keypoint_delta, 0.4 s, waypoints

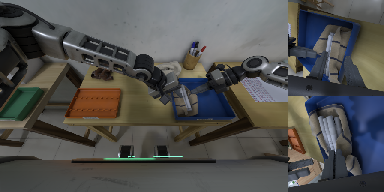R 245 376 276, -69 72 0, 72 69 0, 2. L 134 349 229, 66 75 0, -75 66 0, 36. Base. Head 0 56. Camera 441, 0 83 56, 100 0 0

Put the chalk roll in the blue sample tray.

R500500500497496500503503500 L437542595548465499528447499 B500500500 E499499
